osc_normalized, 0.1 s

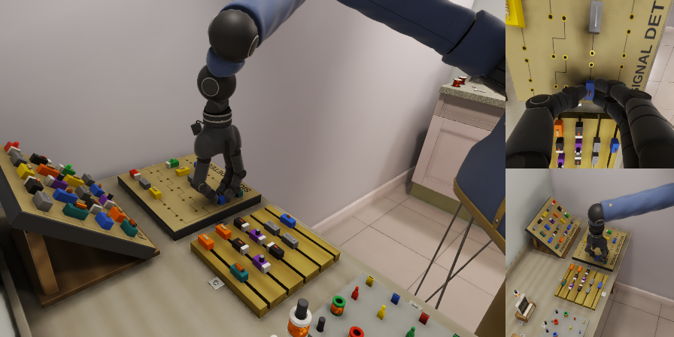R 773 -2 829, -3 -3 -100, -68 -73 4, 9, tips 0 -16 175, 15 15 177, -15 15 178. Base. Camera 666 664 1261, 4 -88 -47, -99 -8 7

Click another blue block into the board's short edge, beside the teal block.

[-0.001, -0.002, -0.017, 0.000, 0.000, 0.000, 1.00, 0.000, 0.000, 0.000, 0.000, 0.000, 0.000, 0.000, 0.000, 0.000, 0.000, 0.000, 0.000]
